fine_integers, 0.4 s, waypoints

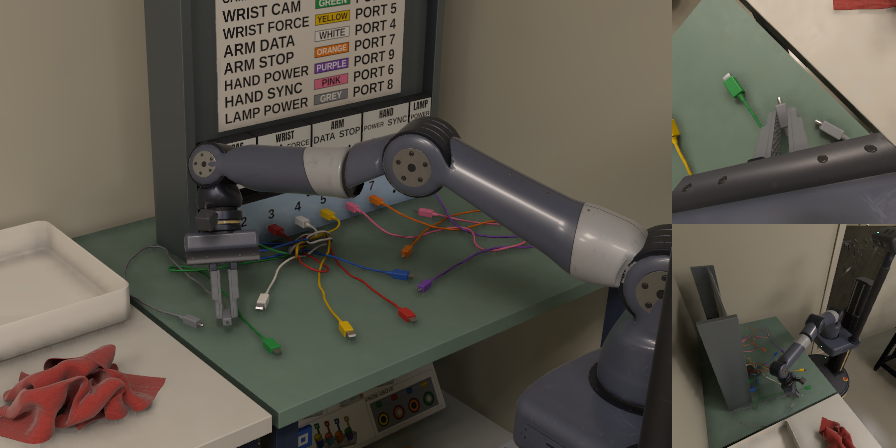R 567 370 36, -41 21 -89, 48 88 -1, 12. Base. Camera -600 1119 795, 71 -58 -40, -63 -78 2
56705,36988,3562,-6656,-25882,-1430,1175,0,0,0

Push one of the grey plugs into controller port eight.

58540,30184,6509,-11031,-24545,-2460,0,-8,-1,1
